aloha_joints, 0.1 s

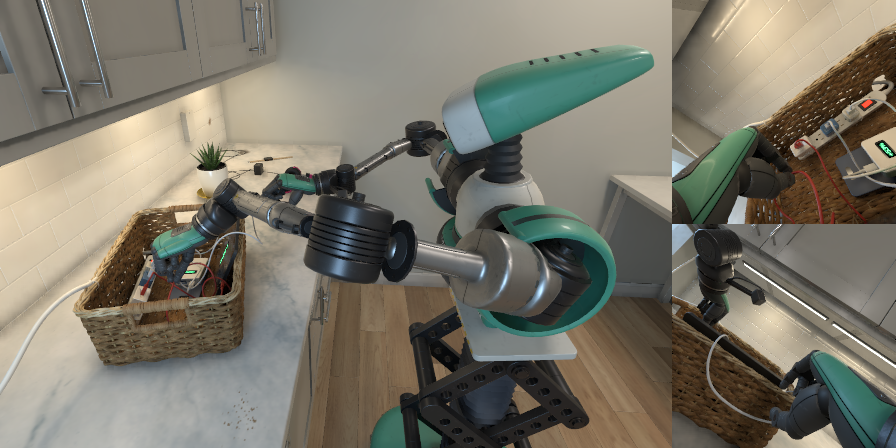R joints 114 81 -117 133 -4 -36 95, 537 -198 1070, 69 20 -70, 67 19 72, 16, tips 15 25 124, 15 68 126, 7 44 74, -10 40 66, -22 39 59. L joints 118 17 -116 77 64 -65 85, 675 69 1037, 20 7 -98, -94 -27 -21, 0, tips 16 -40 125, 17 -51 125, 6 -45 63, -10 -43 56, -22 -42 51. Torso joints 257. Base. Camera 306 673 1494, 5 -88 -47, -100 -6 1
[2.053, 0.295, -2.026, 1.336, 1.120, -1.140, 1.488, 0.00, 0.016, -0.040, 0.125, 0.017, -0.051, 0.125, 0.006, -0.045, 0.063, -0.010, -0.043, 0.056, -0.022, -0.042, 0.051, 1.985, 1.418, -2.037, 2.325, -0.074, -0.621, 1.655, 0.17, 0.015, 0.025, 0.124, 0.015, 0.068, 0.126, 0.007, 0.044, 0.074, -0.010, 0.040, 0.066, -0.022, 0.039, 0.059, 0.257, 0.000, 0.000, 0.000]

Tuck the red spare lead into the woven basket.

[1.997, 0.307, -2.057, 1.335, 1.098, -1.096, 1.512, 0.00, 0.016, -0.055, 0.120, 0.019, -0.038, 0.121, 0.006, -0.045, 0.063, -0.010, -0.044, 0.055, -0.021, -0.041, 0.051, 1.899, 1.329, -2.098, 2.250, -0.321, -0.660, 1.862, 0.16, 0.015, 0.026, 0.124, 0.015, 0.068, 0.126, 0.007, 0.044, 0.074, -0.010, 0.040, 0.065, -0.021, 0.039, 0.059, 0.257, 0.000, 0.000, 0.000]
